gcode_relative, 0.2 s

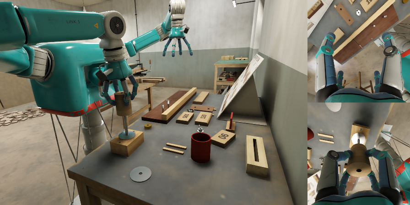R 364 -216 173, -3 16 -99, -80 59 12, 44, tips 0 -28 123, 29 0 123, 0 29 123, -28 0 123. L 420 241 291, -1 1 -100, 0 -100 -1, 126, tips 0 73 123, 73 0 123, 0 -73 123, -73 0 123. Base. Camera 660 -649 319, -38 87 -30, 92 38 -5

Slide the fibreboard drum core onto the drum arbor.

T1 G91 G1 X0.0 Y0.1 Z-19.2 A0.0 B0.0 C0.0 S29.1
